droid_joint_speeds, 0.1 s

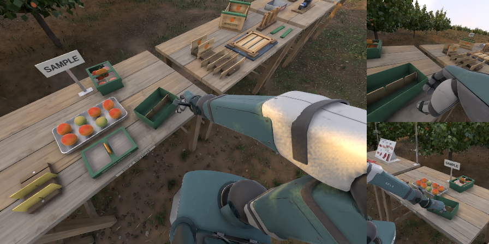R joints -35 -9 142 0 45, 395 274 97, 0 52 -85, 100 0 0, 27, tips 15 26 124, 21 68 125, 4 68 125. Torso joints 476. Base. Camera 10 185 594, 53 9 -85, 17 -98 0

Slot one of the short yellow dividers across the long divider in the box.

[0.00, 0.00, 0.00, 0.00, 0.00, 0.72, 0.000, 0.000, 0.000, 0.000, 0.000, 0.000, 0.000, 0.000, 0.000, 0.000, -0.157, 0.000, 0.05]
